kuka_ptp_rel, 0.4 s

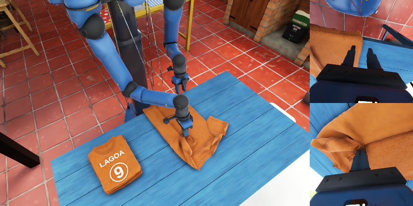R joints -28 15 94 -6 -96 -55, 523 -6 812, 24 1 -97, -96 15 -24, 3. L joints -25 -26 140 -4 -107 24, 273 142 833, 14 0 -99, 0 100 0, 36. Torso joints 638. Base. Camera 863 -331 1676, -56 27 -79, 51 86 -7

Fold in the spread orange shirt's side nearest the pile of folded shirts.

R: PTP_REL {A1 0.52, A2 2.18, A3 -3.35, A4 1.01, A5 -0.81, A6 -0.36}
R: GRIP(12.6)
